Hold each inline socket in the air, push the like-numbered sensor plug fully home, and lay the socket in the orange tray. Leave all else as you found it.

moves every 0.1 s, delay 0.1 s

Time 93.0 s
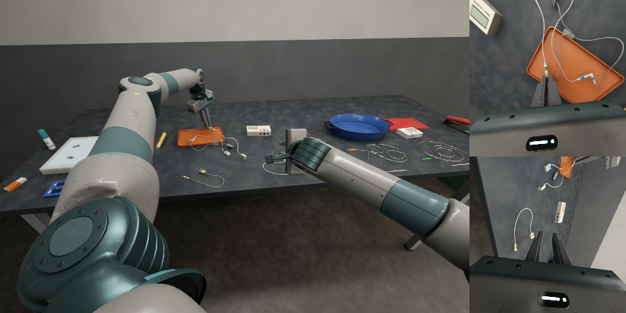C539 R543608398498553585499415553025e599575274 L467628472513598518439522424005e437553378

hold
hold
hold
hold
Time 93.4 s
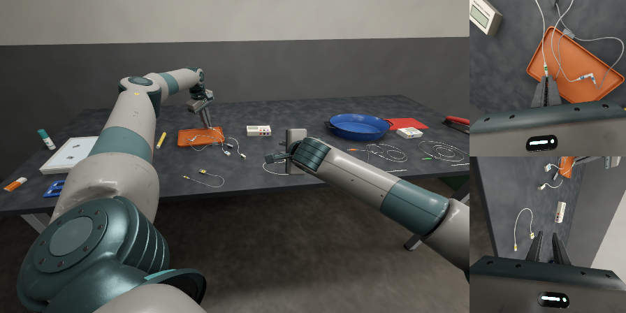C539 R543608398498553585499415553025e599575274 L467628472513598518439522424005e437553378

hold
hold
hold
hold
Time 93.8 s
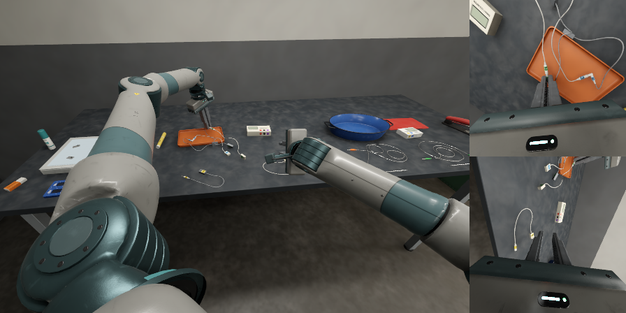C539 R543608398498553585499415553025e599575274 L467628472513598518439522424005e437553378

hold
hold
hold
hold
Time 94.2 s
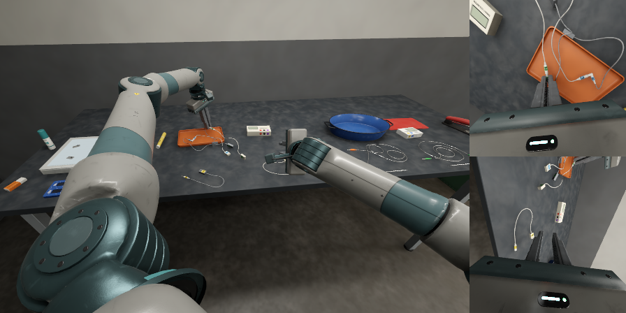C539 R543608398498553585499415553025e599575274 L467628472513598518439522424005e437553378

hold
hold
hold
hold
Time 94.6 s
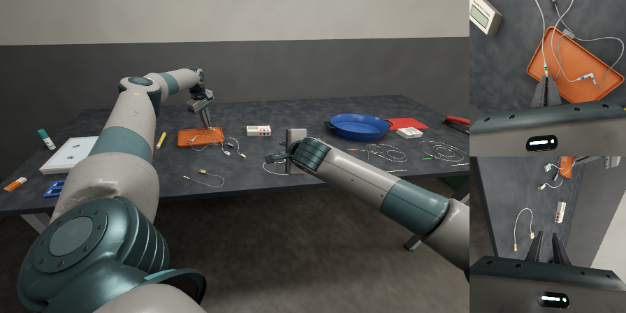C539 R543608398498553585499415553025e599575274 L467628472513598518439522424005e437553378

hold
hold
hold
hold
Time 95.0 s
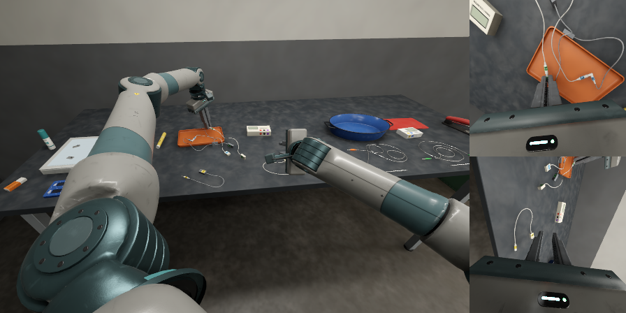C539 R543608398498553585499415553025e599575274 L467628472513598518439522424005e437553377

hold
hold
hold
R499499498500501501500
